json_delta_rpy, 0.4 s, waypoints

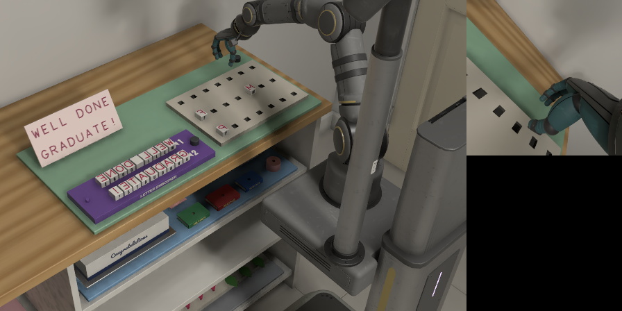R 613 -79 79, -1 0 -100, 100 4 -1, 39, tips 13 13 104, 18 65 105, 3 65 105. Base. Camera -603 1011 1146, 55 -51 -66, -66 -75 3

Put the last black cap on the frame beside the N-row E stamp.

{"arm": {"position": {"x": 48.1, "y": -97.8, "z": -28.6}, "rotation": {"roll": -0.1, "pitch": -0.3, "yaw": -0.1}, "thumb": {"thumb_x": 0.0, "thumb_y": -0.9, "thumb_z": 0.5}, "index": {"index_x": 0.3, "index_y": 0.0, "index_z": 0.6}, "middle": {"middle_x": 0.1, "middle_y": -0.1, "middle_z": -0.6}}}
